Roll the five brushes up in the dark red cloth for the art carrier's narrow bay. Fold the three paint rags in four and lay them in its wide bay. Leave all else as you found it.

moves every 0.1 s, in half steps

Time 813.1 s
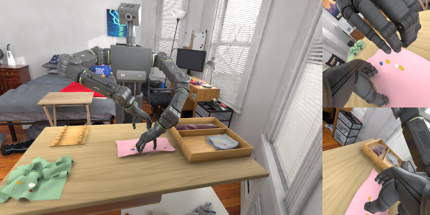C522 R483603432500600500597500526056t513505604i518573605m503574605r489574602l477574592e394534442 L493619409500600500597500526060t512497605i518425606m503425605r490424602l477423591e534552480

L500506502
hold
L498504502r500501500l500501500
L499502504t500495500i500502500m500502500r500506500l500505501
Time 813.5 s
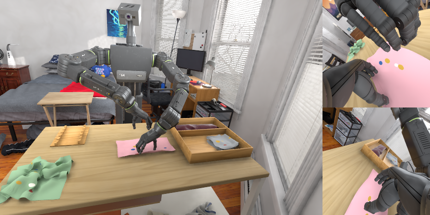C522 R483603432500600500597500526056t513505604i518573605m503574605r489574602l477574592e394534442 L493620409500600500597500526060t512497605i518425606m503425605r490424602l477423591e534553480

L499504504t501490500i500505500m500503500
Lt501489500i500506500m500504500l500504500
Lt500493500i500505500m500504500r500504500l500504500
L500500502i500504500m500505500r500506500l500506500
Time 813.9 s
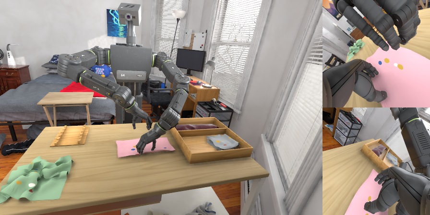C522 R483603432500600500597500526056t513505604i518573605m503574605r489574602l477574592e394534442 L493621409500600500597500526045t513487605i518430606m503429605r490430602l477429592e533553480

L500502502i500503500m500505500r500507500l500506500
Li500503500m500504500r500506500l500506500
Lm500504500r500505500l500504500
L499500504i500502500l500503500
